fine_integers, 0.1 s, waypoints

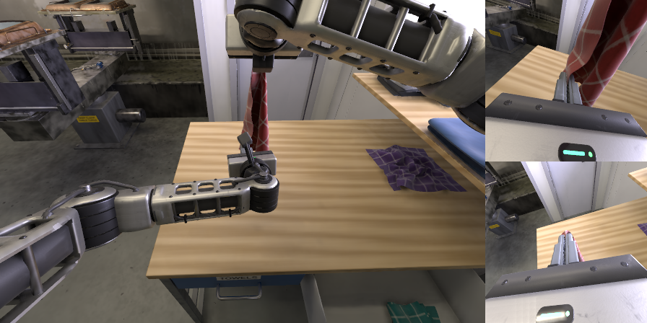R 560 -37 1237, 86 -4 -51, -5 -100 0, 2. L 568 -8 995, 95 15 -26, 15 -99 0, 2. Base. Head 0 43. Camera 123 0 1361, 73 0 -68, 0 -100 0
56005,-3737,123740,27045,-676,15439,181,56773,-754,99496,-24153,-1895,-18505,219,0,0,0,-16,7504

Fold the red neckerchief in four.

56057,-3648,123788,26989,-797,15441,47,57009,-1167,99292,-23908,-2417,-18320,0,-19,-3,-7,-21,7507
